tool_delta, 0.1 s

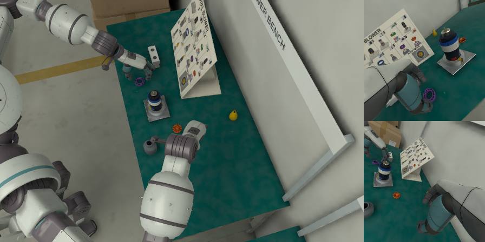R 19 1143 492, 1 100 0, 47 0 88, 57, tips 21 19 153, 30 96 154, 6 96 155. L -227 1289 901, -1 100 -1, -100 -1 -7, 60, tips 21 -18 153, 30 -98 155, 6 -98 155. Base. Camera 1340, -2 89 46, 100 2 0

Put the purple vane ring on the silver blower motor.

R495497501500500500501t500500500i500500500m500500500 L500500500500500500501t500501500i500500500m500500500 B500500500
